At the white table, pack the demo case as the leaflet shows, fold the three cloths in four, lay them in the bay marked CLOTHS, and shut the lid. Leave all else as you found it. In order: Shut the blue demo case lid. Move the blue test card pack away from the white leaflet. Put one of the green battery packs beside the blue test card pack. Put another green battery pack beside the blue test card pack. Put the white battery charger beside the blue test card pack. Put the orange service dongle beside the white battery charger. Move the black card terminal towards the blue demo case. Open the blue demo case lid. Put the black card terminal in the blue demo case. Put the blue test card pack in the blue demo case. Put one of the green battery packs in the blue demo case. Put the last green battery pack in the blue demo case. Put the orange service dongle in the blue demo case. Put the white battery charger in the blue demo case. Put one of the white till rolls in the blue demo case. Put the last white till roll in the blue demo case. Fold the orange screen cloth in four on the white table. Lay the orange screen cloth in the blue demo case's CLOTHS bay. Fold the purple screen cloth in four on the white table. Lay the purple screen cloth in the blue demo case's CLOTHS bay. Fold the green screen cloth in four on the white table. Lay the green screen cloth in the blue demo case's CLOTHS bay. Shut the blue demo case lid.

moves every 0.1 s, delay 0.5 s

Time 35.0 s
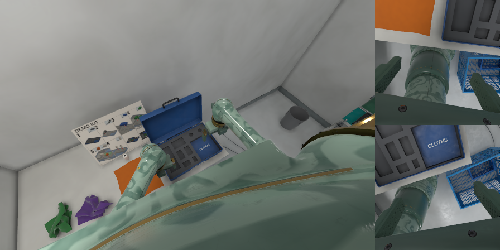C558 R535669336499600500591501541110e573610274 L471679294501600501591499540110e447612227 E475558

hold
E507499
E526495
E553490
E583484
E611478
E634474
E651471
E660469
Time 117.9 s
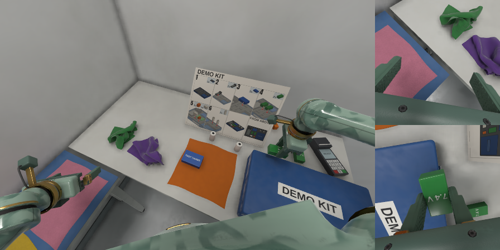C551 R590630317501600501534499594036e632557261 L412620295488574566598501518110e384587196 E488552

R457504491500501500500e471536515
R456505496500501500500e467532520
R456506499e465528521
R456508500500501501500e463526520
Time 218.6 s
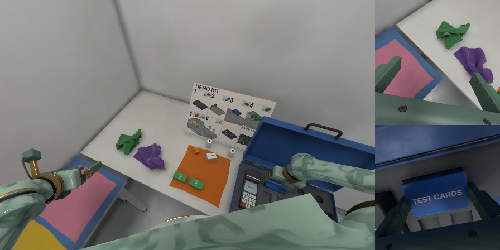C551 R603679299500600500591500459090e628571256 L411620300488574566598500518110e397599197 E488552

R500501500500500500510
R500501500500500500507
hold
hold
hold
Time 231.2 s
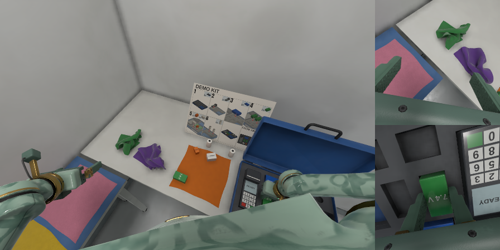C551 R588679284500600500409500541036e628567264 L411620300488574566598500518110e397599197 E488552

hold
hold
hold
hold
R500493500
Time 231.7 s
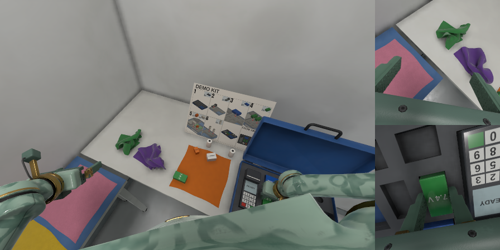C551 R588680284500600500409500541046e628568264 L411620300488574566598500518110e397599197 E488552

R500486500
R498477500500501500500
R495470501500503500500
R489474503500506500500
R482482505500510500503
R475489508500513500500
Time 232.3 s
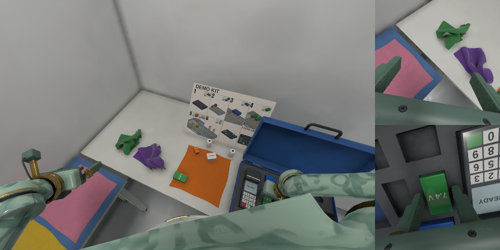C551 R588678284500600500409500541046e628567264 L411620300488574566598500518110e397599197 E488552

R471494509500516500500
R470497509500517500500
R469497510500516500500
R469497510500516500500
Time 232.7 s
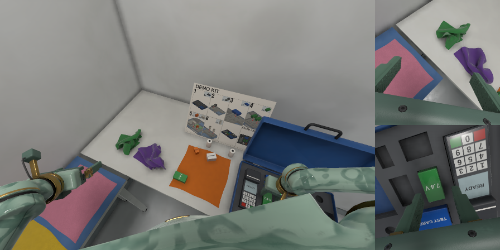C551 R584667285500600500412500547046e631560264 L411620300488574566598500518110e397599197 E488552

R470497509500516500503
R470496509500517500500
R470496510500517501500
R469497510500517501500
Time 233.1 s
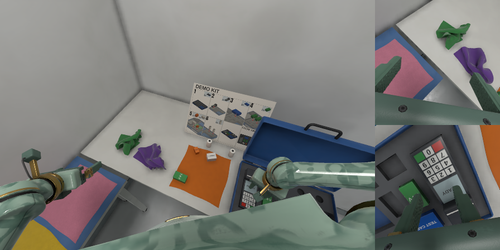C551 R573664289500600500424500565049e628567266 L411620300488574566598500518110e397599197 E488552

R469498509500516500500
R467499509501516500500
R464500509500517500503
R462501509500516500500
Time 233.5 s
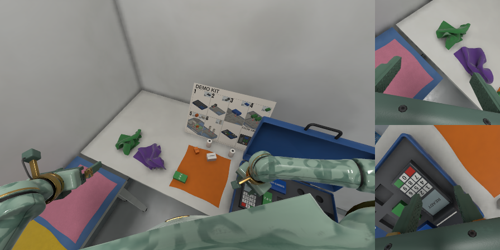C551 R558663294500600500445500584052e621576270 L411620300488574566598500518110e397599197 E488552

R461503510500516500500
R461504509500516500500
R460503509501517501500
R460503509501517501500
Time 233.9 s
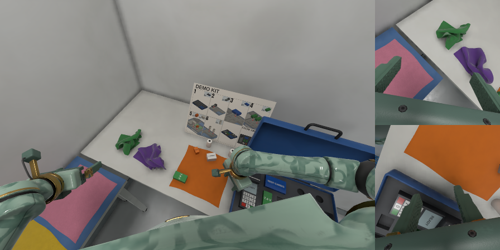C551 R545662298500600500465500594052e611586275 L411620300488574566598500518110e397599197 E488552

R460503509500516500500
R460503509500516500500
R461503509501516500500
R461504509501516500500
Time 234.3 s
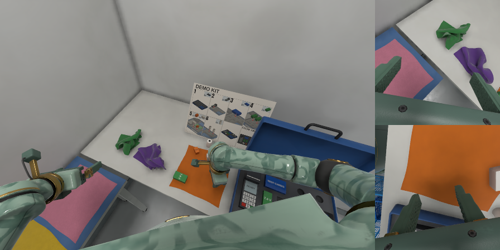C551 R526664303500600499493501600055e596596280 L411620300488574566598500518110e397599197 E488552

R463506508500515501500
R471511506500512501500
R479516504501508501500
R489516503501504500500
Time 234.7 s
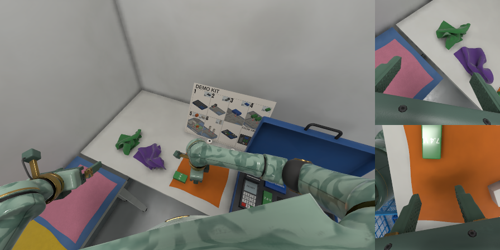C551 R508665307500600500519500598055e579602284 L411620300488574566598500518110e397599197 E488552

R497513501
R500508500
R501502500500500501500
hold
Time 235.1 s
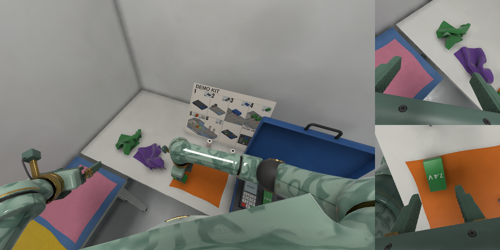C551 R495668310500600499537501593055e562604285 L411620300488574566598500518110e398599197 E488552

hold
R500503500
R500508500
R500513499
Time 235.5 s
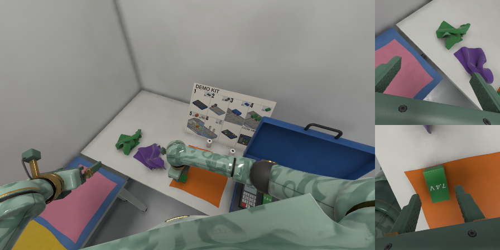C551 R491674311501600500540500591055e557604284 L411620300488574566598500518110e397599197 E488552

R500516500
R500515500
R500513500
R500509500
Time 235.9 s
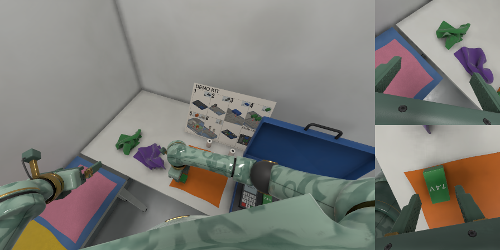C551 R492675311500600500541500591055e557604284 L411620300488574566598500518110e397599197 E488552

R500505500
hold
hold
hold
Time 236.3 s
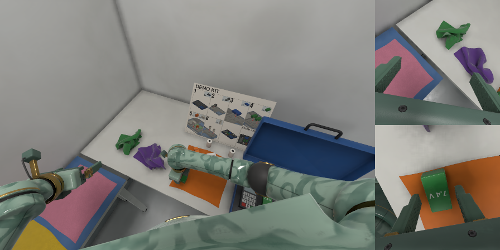C551 R491682311500600500541500591055e555605283 L411620300488574566598500518110e397599197 E488552

R500500500500500500496
hold
R500499500500500500496
R500499500
R500500500500500500496
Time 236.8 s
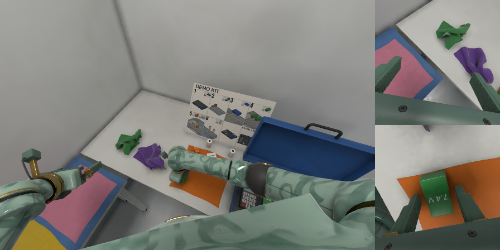C551 R491684311500600500541500591055e554605283 L411620300488574566598500518110e397599197 E488552

hold
R500499500500500500496
hold
R500500500500500500496
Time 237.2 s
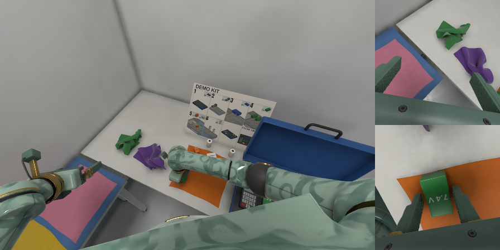C551 R491684311500600500541500591046e554605283 L411620300488574566598500518110e397599197 E488552

hold
R500500500500500500496
hold
hold
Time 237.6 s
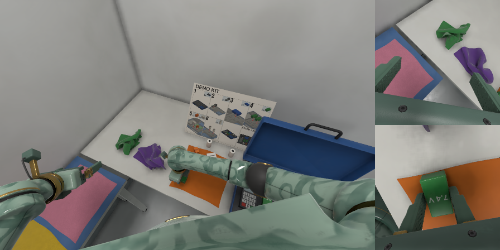C551 R491684311500600500541500591038e554605283 L411620300488574566598500518110e397599197 E488552

hold
R500494499
R501486499
R502476500500499500500
R504468499500498500500
R512470497500496500500
R522478494500492499500
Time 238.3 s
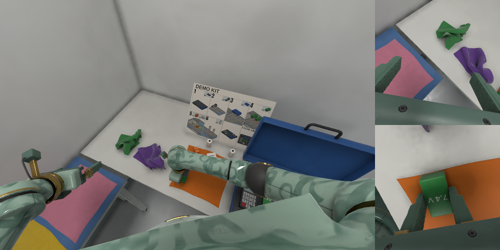C551 R491684311500600500541500591036e554605283 L411620300488574566598500518110e397599197 E488552

R533486492500488499500
R539493490500486500500
R542495489499485500500
R542495489499485499500
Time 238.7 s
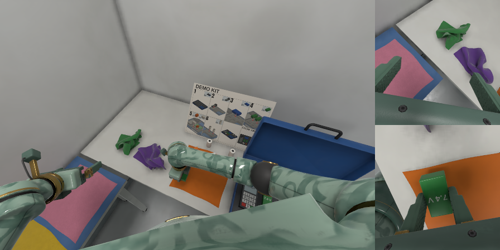C551 R492674311499600500539500592036e558605284 L411620300488574566598500518110e397599197 E488552

R542496488499485499500
R542496489500485500500
R543495489500485500500
R542495489500485499500
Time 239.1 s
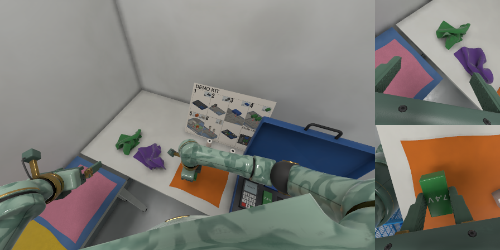C551 R505667307499600501524499597036e574603283 L411620300488574566598500518110e397599197 E488552

R540495489500485499500
R541496489499484500500
R540497489499484500500
R538498489500484500500
